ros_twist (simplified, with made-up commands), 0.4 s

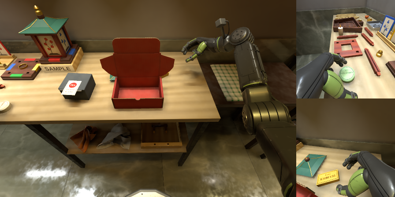R 690 -179 148, -5 71 -71, 100 7 0, 52, tips 15 13 124, 24 80 125, 6 80 125, -10 40 66, -21 39 60. L 499 722 62, 54 10 -83, 20 -98 1, 83, tips 15 2 124, 24 -96 126, 6 -96 125, -10 -40 66, -22 -39 60. Base. Head 0 50. Camera 100 2 539, 64 0 -77, 0 -100 0

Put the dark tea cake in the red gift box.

right_twist: {linear: {x: 0.000, y: 0.000, z: 0.000}, angular: {x: 0.00, y: 0.00, z: 0.00}}
right_gripper: {position: 0.051}
right_thumb: {thumb_x: 0.000, thumb_y: 0.000, thumb_z: 0.000}
right_index: {index_x: 0.000, index_y: 0.000, index_z: 0.000}
right_middle: {middle_x: 0.000, middle_y: 0.000, middle_z: 0.000}
right_ring: {ring_x: 0.000, ring_y: 0.000, ring_z: 0.000}
right_little: {little_x: 0.000, little_y: 0.000, little_z: 0.000}
left_twist: {linear: {x: -0.018, y: -0.140, z: -0.027}, angular: {x: 0.00, y: 0.00, z: 0.00}}
left_gripper: {position: 0.083}
left_thumb: {thumb_x: 0.000, thumb_y: 0.000, thumb_z: 0.000}
left_index: {index_x: 0.000, index_y: 0.000, index_z: 0.000}
left_middle: {middle_x: 0.000, middle_y: 0.000, middle_z: 0.000}
left_ring: {ring_x: 0.000, ring_y: 0.000, ring_z: 0.000}
left_little: {little_x: 0.000, little_y: 0.000, little_z: 0.000}
cmd_vel: {linear: {x: 0.000, y: 0.000}, angular: {z: 0.000}}
head: {pan: 0.00, tilt: 0.00}
